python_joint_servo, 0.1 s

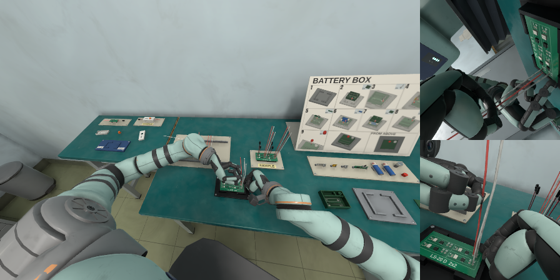R joints 50 31 -63 118 36 -69 105, 404 75 25, -10 54 -84, 96 28 7, 0, tips 18 37 68, 14 42 105, 5 37 63. L joints 26 52 -29 113 -67 68 1, 393 84 104, 45 -87 -20, 88 47 -7, 0, tips 14 -33 90, 16 -43 91, 5 -37 54. Torso joints 195. Base. Head 29 39. Camera 163 42 533, 55 37 -75, 47 -88 -9
right.servo_j([0.867, 0.548, -1.107, 2.067, 0.635, -1.208, 1.825])
right.gripper.move(0.000)
right.move_thumb(0.018, 0.037, 0.068)
right.move_index(0.014, 0.042, 0.105)
right.move_middle(0.005, 0.037, 0.063)
left.servo_j([0.445, 0.907, -0.503, 1.967, -1.178, 1.191, 0.022])
left.gripper.move(0.000)
left.move_thumb(0.014, -0.033, 0.090)
left.move_index(0.016, -0.043, 0.091)
left.move_middle(0.005, -0.037, 0.054)
torso.move(0.195)
base.move(0.000, 0.000, 0.000)
head.move(0.498, 0.681)

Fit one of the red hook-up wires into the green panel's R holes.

right.servo_j([0.867, 0.547, -1.108, 2.061, 0.633, -1.204, 1.822])
right.move_thumb(0.018, 0.038, 0.068)
right.move_index(0.012, 0.052, 0.106)
left.servo_j([0.454, 0.922, -0.515, 1.986, -1.213, 1.168, 0.026])
left.move_thumb(0.016, -0.037, 0.088)
left.move_index(0.017, -0.040, 0.090)
